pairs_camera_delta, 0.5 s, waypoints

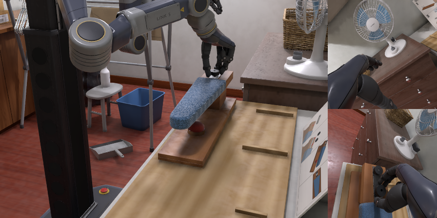R 149 -114 1116, 0 93 37, 75 -25 61, 32, tips 14 23 125, 24 70 125, 6 70 126, -10 41 62, -22 40 56. L 154 -359 1450, 33 91 26, -88 19 45, 96, tips 15 12 123, 21 -106 124, 4 -106 125, -13 -107 122, -28 -104 102. Base. Camera 477, -1 -92 -39

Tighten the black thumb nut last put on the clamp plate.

R: position x=+1 y=-1 z=-1 rotation rx=+0.5 ry=-55.8 rz=-22.9 grip=-1 thumb thumb_x=+0 thumb_y=+0 thumb_z=+0 index index_x=+0 index_y=+0 index_z=+0 middle middle_x=+0 middle_y=+0 middle_z=+0 ring ring_x=+0 ring_y=+0 ring_z=+3 little little_x=+1 little_y=+0 little_z=+3 | L: position x=+0 y=+0 z=+0 | base forward=+0 left=+0 turn_left=+0.0
